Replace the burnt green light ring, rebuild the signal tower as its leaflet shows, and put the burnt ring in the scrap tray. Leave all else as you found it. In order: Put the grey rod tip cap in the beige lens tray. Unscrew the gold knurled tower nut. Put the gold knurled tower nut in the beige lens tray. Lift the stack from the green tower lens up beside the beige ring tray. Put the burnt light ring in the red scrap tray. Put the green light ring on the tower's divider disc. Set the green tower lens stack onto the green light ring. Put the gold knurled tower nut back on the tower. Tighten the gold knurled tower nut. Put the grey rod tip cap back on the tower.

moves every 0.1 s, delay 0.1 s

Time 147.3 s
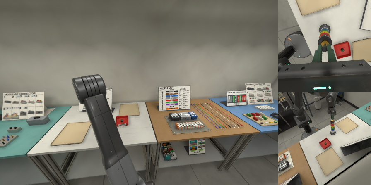C526 R405616411500600500508500600014e449539332

hold
R501502499
R501506500
R500507500
R500507499
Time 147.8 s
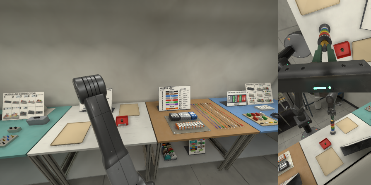C526 R405617412500600500508500600014e449539332

R501507499
R501507499
R501506499
R501508499
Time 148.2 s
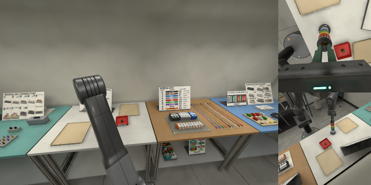C526 R405620412500600500508500600014e448540333

hold
hold
R501504500
R501501500
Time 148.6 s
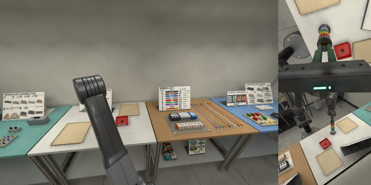C526 R405621412500600501508499600014e448540333

R501499500
R501498499
hold
hold
R501497500500500500540
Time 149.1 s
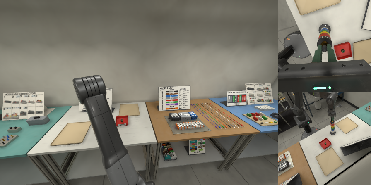C526 R405621411500600500508500600014e448540333

R501497500500500500540
R501497500501500501540
R501497500501500501540
R501497500500500500540
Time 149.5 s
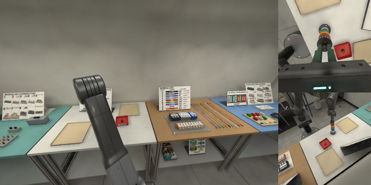C526 R405621411500600500508500600014e448540333

R501497500500500500540
R501497500501500500540
R501499498501500500525
hold
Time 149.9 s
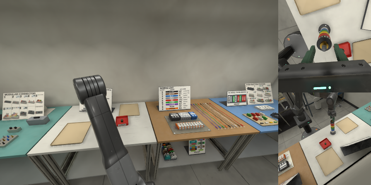C526 R405620412500600500508500600054e448540333

hold
hold
hold
R501496499
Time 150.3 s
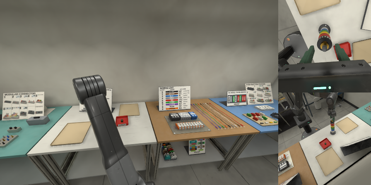C526 R405620411500600500508500600060e448539332

R501490499
R502481498
R503471497
R506466493
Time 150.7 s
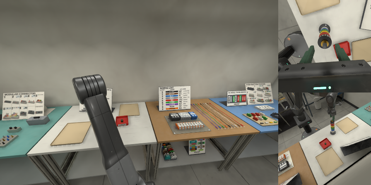C526 R405614411500600500508500600060e449539331

R510466486
R514469480
R516476476
R515484478
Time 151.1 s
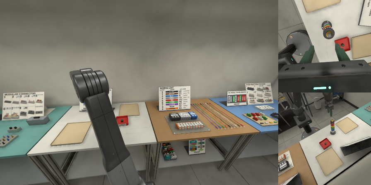C526 R409601405500600501508499600060e454533325

R511491484
R507495491
hold
hold
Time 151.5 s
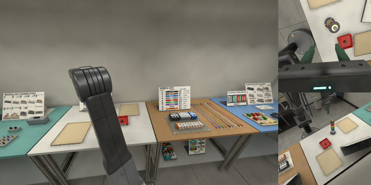C526 R413597399500600501508499600060e459529319

hold
hold
hold
hold
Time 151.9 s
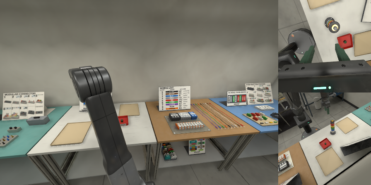C526 R413597399500600500508500600060e459529319

hold
hold
hold
hold
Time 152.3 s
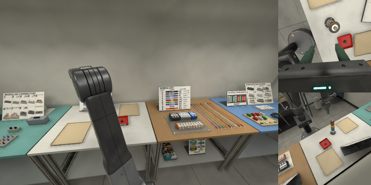C526 R413597399500600500508500600060e459529319

done
